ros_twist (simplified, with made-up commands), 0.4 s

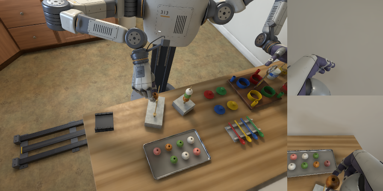R 513 -62 199, 4 42 -91, 99 -10 0, 13, tips 15 28 124, 15 68 125, 7 44 66, -10 41 59, -22 41 53. L 371 442 295, 87 -48 -6, -46 -78 -42, 96, tips 15 12 123, 21 -106 124, 4 -106 125, -13 -107 122, -28 -104 102. Base. Camera 921 -95 755, -59 -1 -81, -9 99 5

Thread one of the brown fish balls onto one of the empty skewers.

right_twist: {linear: {x: 0.003, y: 0.027, z: -0.029}, angular: {x: 0.05, y: 0.01, z: -0.01}}
right_gripper: {position: 0.000}
right_thumb: {thumb_x: 0.000, thumb_y: 0.000, thumb_z: 0.000}
right_index: {index_x: 0.000, index_y: 0.000, index_z: 0.000}
right_middle: {middle_x: 0.000, middle_y: 0.000, middle_z: 0.000}
right_ring: {ring_x: 0.000, ring_y: 0.000, ring_z: 0.000}
right_little: {little_x: 0.000, little_y: 0.000, little_z: 0.000}
left_twist: {linear: {x: 0.000, y: 0.000, z: 0.000}, angular: {x: 0.00, y: 0.00, z: 0.00}}
left_gripper: {position: 0.096}
left_thumb: {thumb_x: 0.000, thumb_y: 0.000, thumb_z: 0.000}
left_index: {index_x: 0.000, index_y: 0.000, index_z: 0.000}
left_middle: {middle_x: 0.000, middle_y: 0.000, middle_z: 0.000}
left_ring: {ring_x: 0.000, ring_y: 0.000, ring_z: 0.000}
left_little: {little_x: 0.000, little_y: 0.000, little_z: 0.000}
cmd_vel: {linear: {x: 0.000, y: 0.000}, angular: {z: 0.000}}
